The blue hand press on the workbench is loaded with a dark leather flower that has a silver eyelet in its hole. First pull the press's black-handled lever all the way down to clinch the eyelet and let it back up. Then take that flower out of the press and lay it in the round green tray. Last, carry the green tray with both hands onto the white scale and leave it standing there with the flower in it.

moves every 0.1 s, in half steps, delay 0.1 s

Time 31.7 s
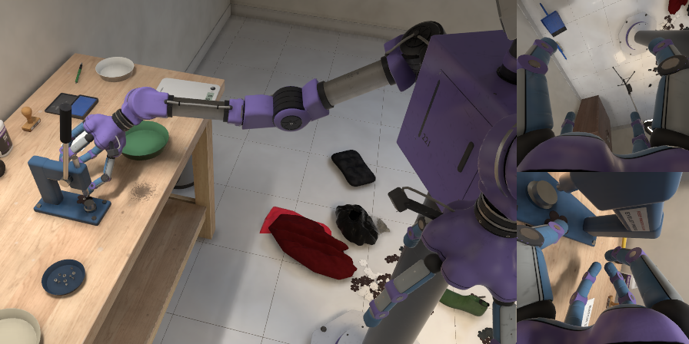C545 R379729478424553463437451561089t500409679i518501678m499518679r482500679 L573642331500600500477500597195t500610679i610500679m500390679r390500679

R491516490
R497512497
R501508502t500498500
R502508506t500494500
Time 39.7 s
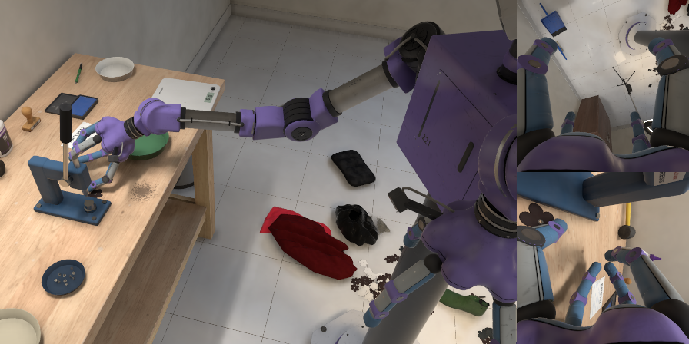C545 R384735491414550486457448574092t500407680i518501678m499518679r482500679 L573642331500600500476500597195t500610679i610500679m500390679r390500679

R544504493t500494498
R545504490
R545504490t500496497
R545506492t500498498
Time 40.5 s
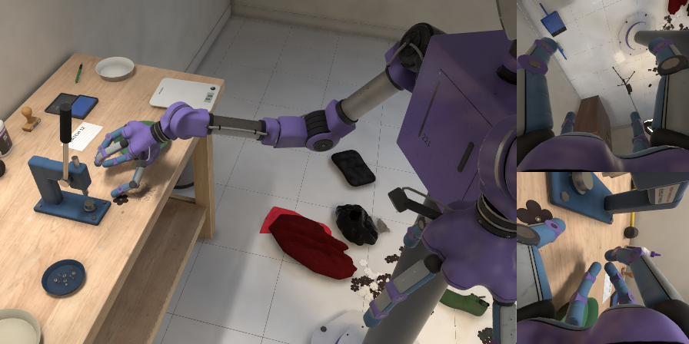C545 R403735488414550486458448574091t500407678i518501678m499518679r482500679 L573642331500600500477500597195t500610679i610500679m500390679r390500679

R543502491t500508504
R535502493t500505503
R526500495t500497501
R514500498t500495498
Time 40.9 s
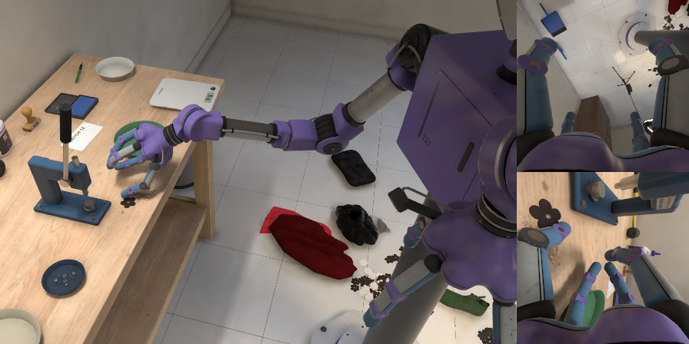C545 R410735486414550486457448574085t500413682i518501678m499518679r482500679 L573642331500600500477500597195t500610679i610500679m500390679r390500679

Rt500492496
Rt500495496
R500500500t500493495
Rt500490496
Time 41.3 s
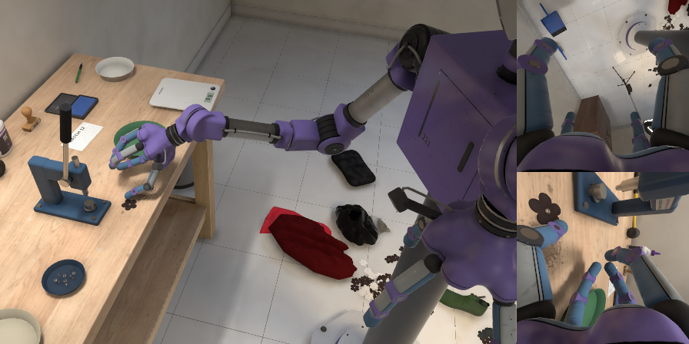C545 R411735486415550486457448574091t500408678i518501678m499518679r482500679 L573642331500600500477500597195t500610679i610500679m500390679r390500679

Rt500489497
Rt500497501
Rt500506504
Rt500508504
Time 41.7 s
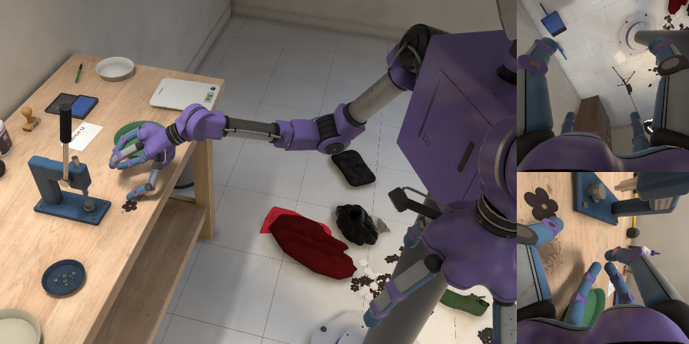C545 R411735486415550485457449574095t500404677i518501678m499518679r482500679 L573642331500600500477500597195t500610679i610500679m500390679r390500679

R500496500t500508504
R500480500t500507504
R499464498504496499500t500501501
R499460498509490496500t500498498
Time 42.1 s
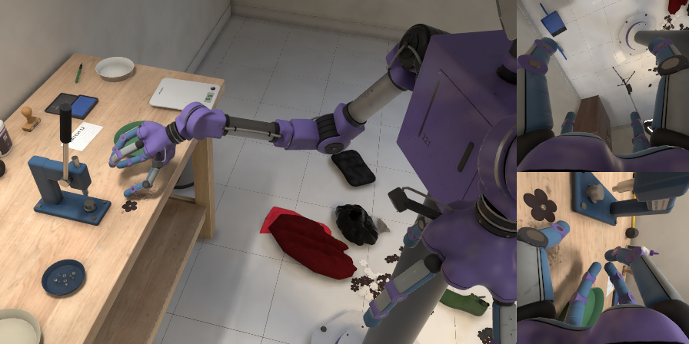C545 R411732486415550485457448574086t500412682i518501678m499518679r482500679 L573642331500600500477500597195t500610679i610500679m500390679r390500679

R503464495514480490500
R507470488519472487500
R510478483523466484500t500499499
R509484481525464483500
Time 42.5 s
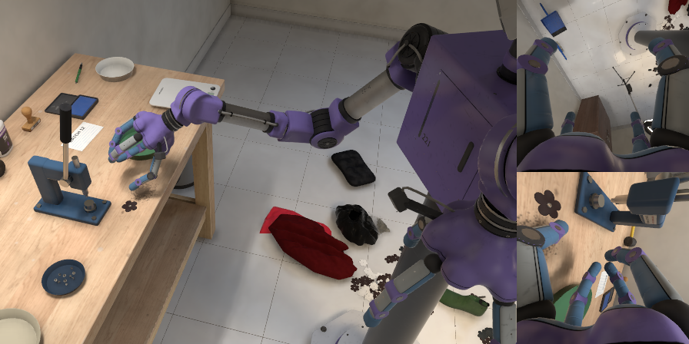C545 R413725484423560478440443556089t500410679i518501678m499518679r482500679 L573642331500600500477500597195t500610679i610500679m500390679r390500679

R509488481526462481500
R511492480526462481500
R509494481526462481500
R509496481526462481500
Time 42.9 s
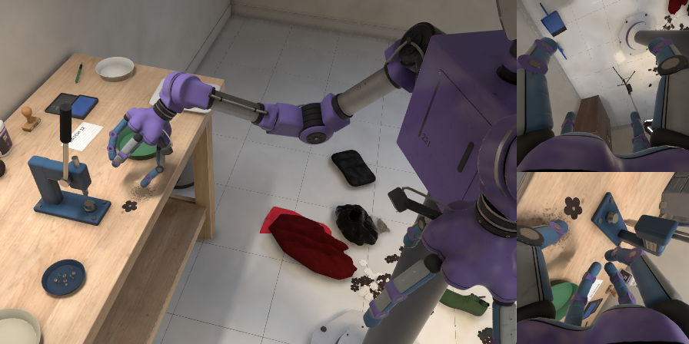C545 R416724480439574471421444526089t500409679i518501678m499518679r482500679 L573642331500600500477500597195t500610679i610500679m500390679r390500679

R509496479526462481500
R509496479526464481500
R509498479526464481500
R509500479526464481500
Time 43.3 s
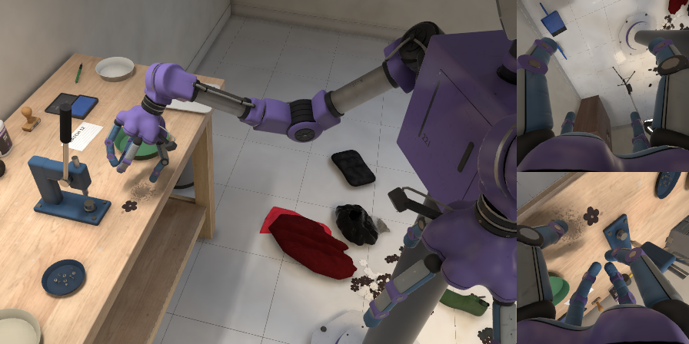C545 R418724475457586472412453493089t500409679i518501678m499518679r482500679 L573642331500600500477500597195t500610679i610500679m500390679r390500679

R509500479526464483500
R511500479526462483500
R511502479526462481500
R510504477526464481500
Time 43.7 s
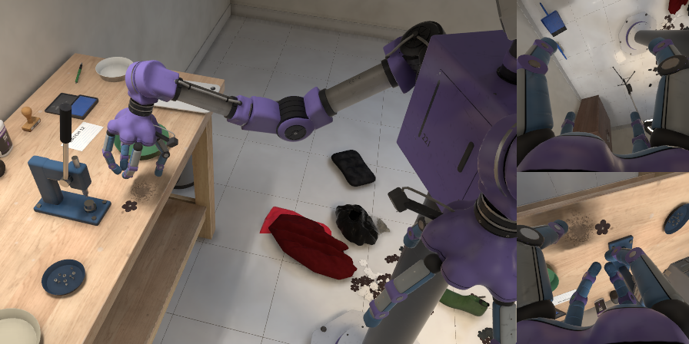C545 R421725471475595480413469461089t500409679i518500678m499518679r482500679 L573642331500600500477500597195t500610679i610500679m500390679r390500679

R510506477526466483500
R512506476527466485500
R511508479523468486500
R511510479519474487500
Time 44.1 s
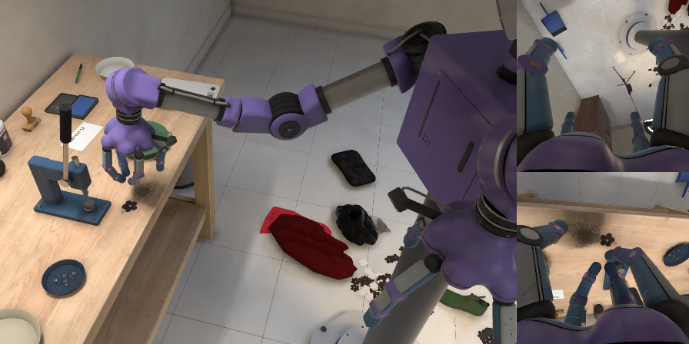C545 R424726467490599493424488436089t500409679i518501678m499518679r482500679 L573642331500600500477500597195t500610679i610500679m500390679r390500679

R508512483516480490500
R507514488513484493500
R504512493509488494500
hold
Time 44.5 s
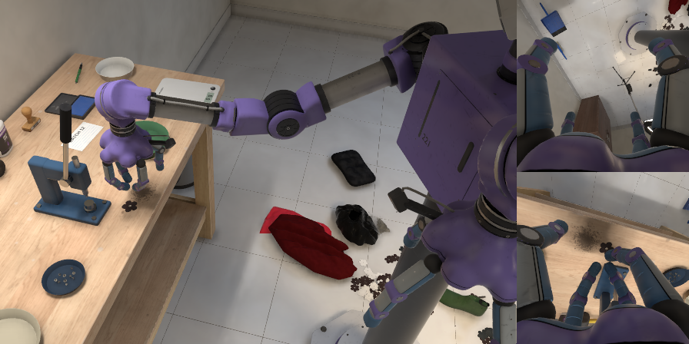C545 R426729465497600501432499427089t500409679i518501678m499518679r482500679 L573642331500600500477500597195t500610679i610500679m500390679r390500679

hold
hold
Rt500499501i506499503m501504502r493500503
Rt500494501i538499510m501526508r463500510
Rt500488501i577500505m500559508r415500503
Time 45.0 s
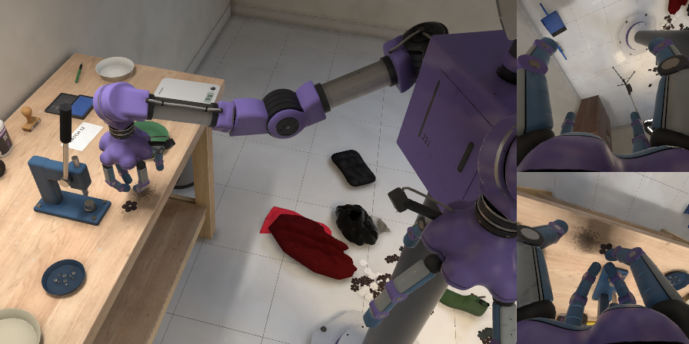C545 R426729464498600502433500426097t500407680i527500683m500524682r473500683 L573642331500600500477500597195t500610679i610500679m500390679r390500679

Rt500484500i608500484m500572502r391500483
Rt500489500i586500477m500565494r411500473
Rt500493499i557500473m500543491r453500477
Rt500496499m500522493r482500488
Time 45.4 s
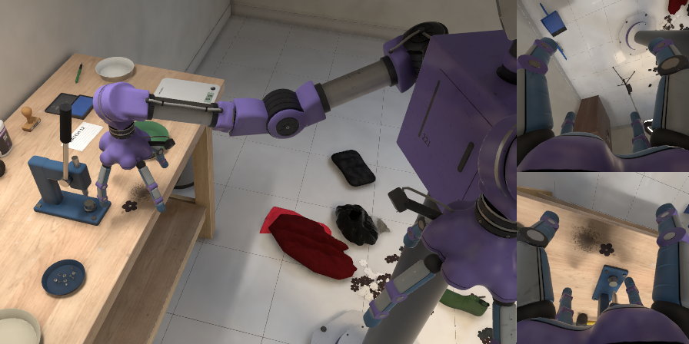C545 R426729464498600502433500426190t500392680i634500668m500601683r365500666 L573642331500600500477500597195t500610679i610500679m500390679r390500679

Ri512500490r489500491
hold
Rt500501500
R498502499t500514500m500488500
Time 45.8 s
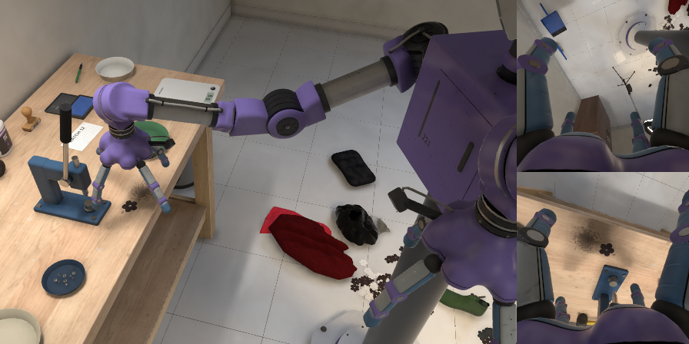C545 R426729464498600502433500426195t500389679i645500658m500610679r355500658 L573642331500600500477500597195t500610679i610500679m500390679r390500679

R496508499
R495512497t500511500m500489500
R495514497t500506499m500490499
R493516496t500505500m500490500
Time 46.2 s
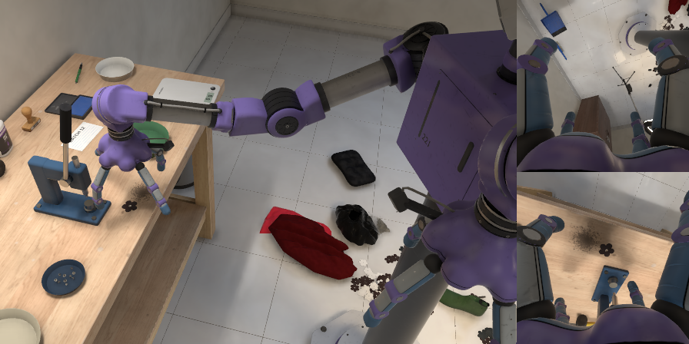C545 R425731464498600502433500426174t500403679i646500658m500597679r354500658 L573642331500600500477500597195t500610679i610500679m500390679r390500679

R493518498t500505500m500489500
R493520498t500507500m500489500
R493518498501500502500t500508500m500489500
R495518497t500508500m500489500
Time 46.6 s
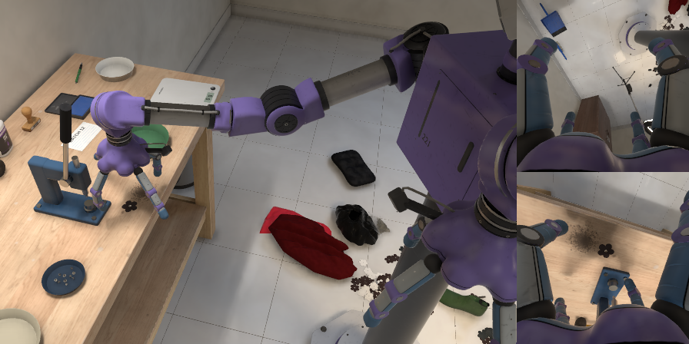C545 R423735464498600502433500426149t500412679i646500658m500581679r354500658 L573642331500600500477500597195t500610679i610500679m500390679r390500679

R495518497t500508500m500489500
R495520497t500507500m500489500
R495520497t500508500m500488500
R498520499t500508500m500488500
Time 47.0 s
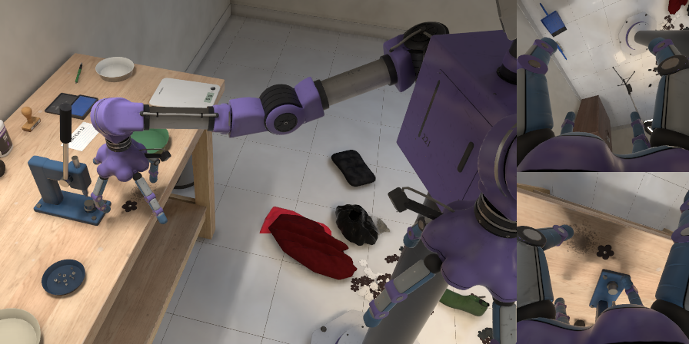C545 R422739463497600502432500426127t500422679i646500658m500568679r354500658 L573642331500600500477500597195t500610679i610500679m500390679r390500679

R498520499t500508500m500488500
R498520499t500510500m500488500
R499518498t500511500m500487500
R500514500t500512500m500487499
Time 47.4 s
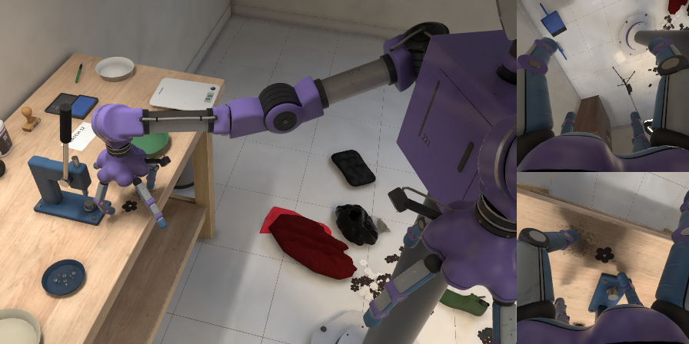C545 R422743463497600502433500426100t500434679i646500658m500554679r354500658 L573642331500600500477500597195t500610679i610500679m500390679r390500679

R500512500t500512500m500487494
R500508500t500512500m500487489
Rt500512500m500487485
Rt500512496m500496494
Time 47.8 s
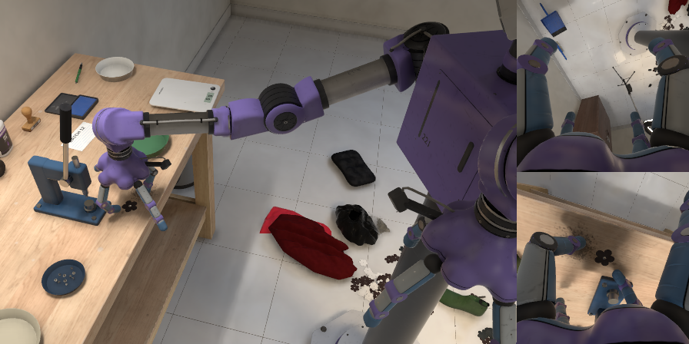C545 R422745463497600502433500426068t500449679i646500658m500537669r354500658 L573642331500600500477500597195t500610679i610500679m500390679r390500679

Rt500512491m500497494
Rt500511489
Rt500510488m500498497
Rt500507497i498500501m500494496r502500502
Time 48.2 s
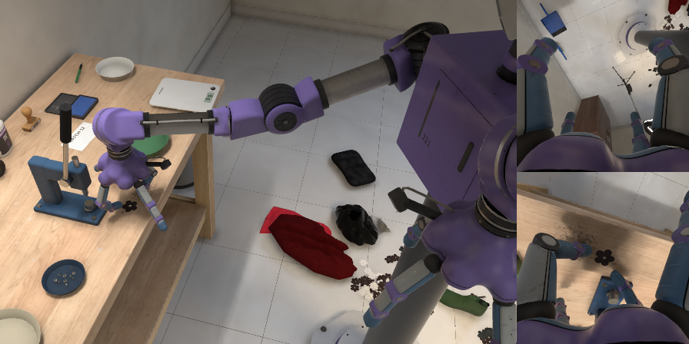C545 R422745463497600502433500426052t500462669i646500658m500534663r354500658 L573642331500600500477500597195t500610679i610500679m500390679r390500679

Rt500499502i501500500m500499500r499500500
R500502500t500500498
R500506500t500502498i500500501m500497499r501500501
R500510500t500508495i495500505m500489494r505500504
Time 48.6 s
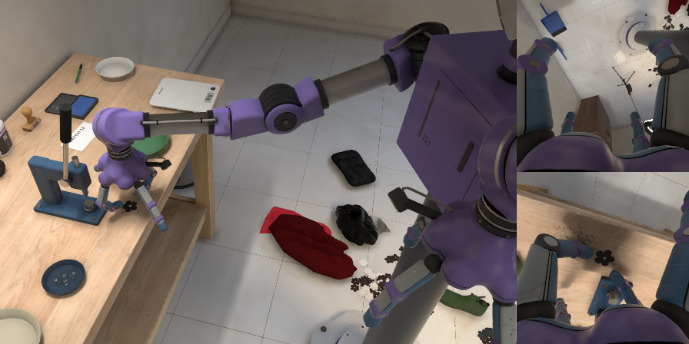C545 R422746463497600502433500426045t500466665i646500657m500531662r354500658 L573642331500600500477500597195t500610679i610500679m500390679r390500679

R500512500t500500498i501500500m500502501r500500499
R500512500t500498498i501500499r497500497
R500512500m500508504r495500496
R500514500t500499500i502500498
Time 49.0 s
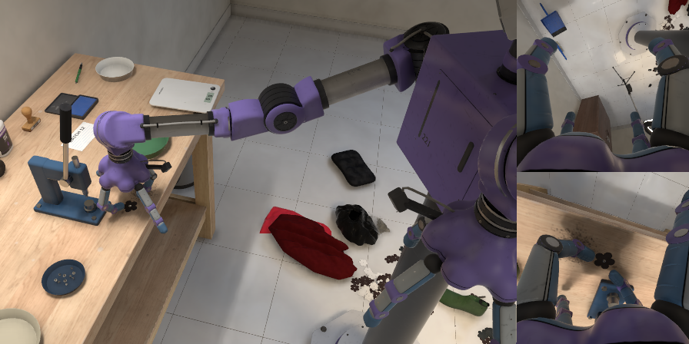C545 R422748463497600502433500426045t500467663i644500660m500532663r358500661 L573642331500600500477500597195t500610679i610500679m500390679r390500679

R498512501r495500496
R498508501r498500498
R500506500
R500506500r499500499
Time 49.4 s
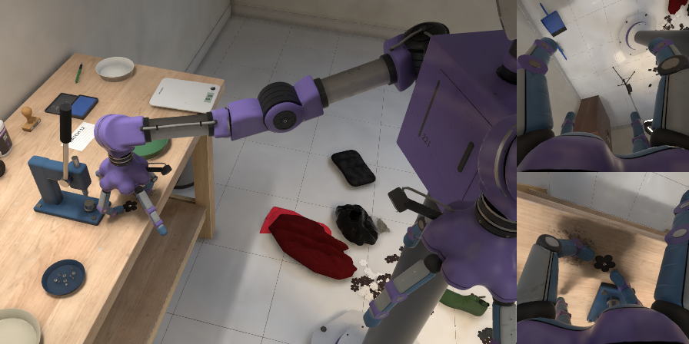C545 R422750463497600502433500426047t500467663i644500660m500533663r356500659 L573642331500600500477500597195t500610679i610500679m500390679r390500679

Rr497500497
hold
hold
Rt500504500m500495500r498500498
hold
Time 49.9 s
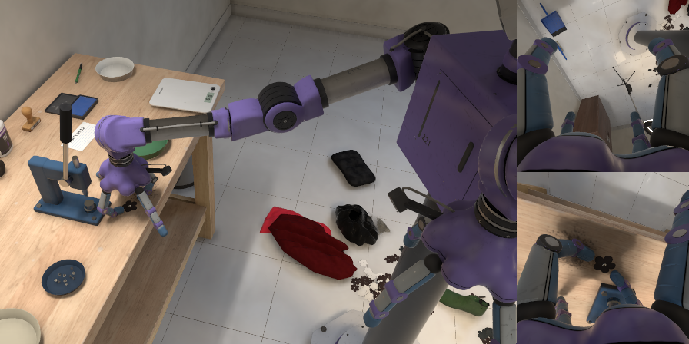C545 R422751463497600502433500426045t500468663i644500660m500532663r356500660 L573642331500600500477500597195t500610679i610500679m500390679r390500679

Rm500495500
Rt500506500m500495500
Rm500495500
Rt500505500m500495500
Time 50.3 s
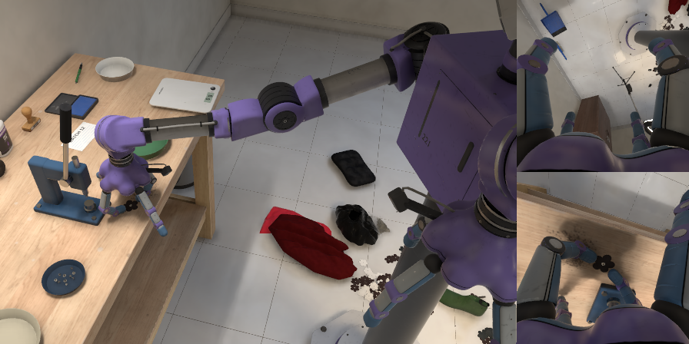C545 R422751463497600502433500426034t500473663i644500660m500527663r357500660 L573642331500600500477500597195t500610679i610500679m500390679r390500679

Rt500501499i502500498m500498499
Rt500503497i499500500m500495496r500500499
Ri495500504m500494496r504500503
Rt500505497i494500505m500493496r506500505
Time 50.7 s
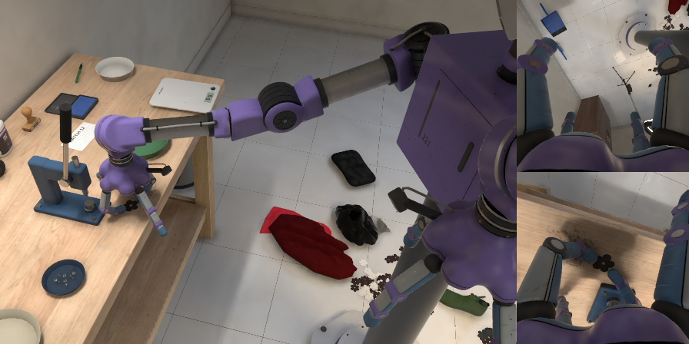C545 R422751463497600502433500426034t500473663i639500664m500527663r361500664 L573642331500600500477500597195t500610679i610500679m500390679r390500679

Ri495500504r505500504
Ri497500502r503500502
hold
R500500500
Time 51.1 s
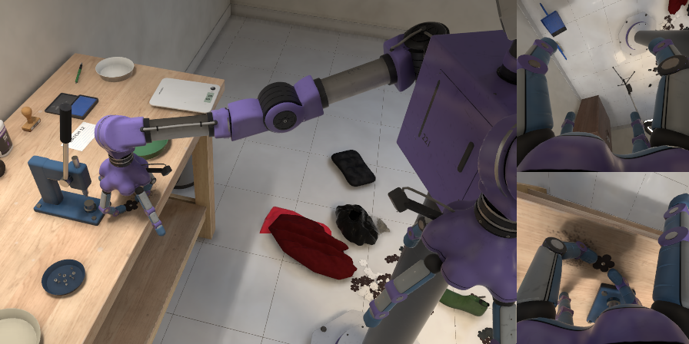C545 R422751463497600502433500426034t500473663i631500669m500527663r368500669 L573642331500600500477500597195t500610679i610500679m500390679r390500679

R500496500
R502492499i502500498r499500499
R502488499
R500486500
